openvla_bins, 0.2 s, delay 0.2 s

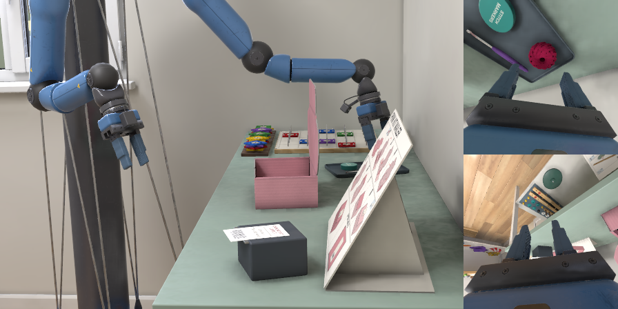R -234 17 1834, 37 92 -15, 70 -17 70, 40. L 449 -35 2286, 25 97 -3, 73 -16 67, 76. Base. Camera 517, -4 -98 -20

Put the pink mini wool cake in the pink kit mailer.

128 128 128 128 128 128 109 129 128 127 128 128 128 206 128 128 128
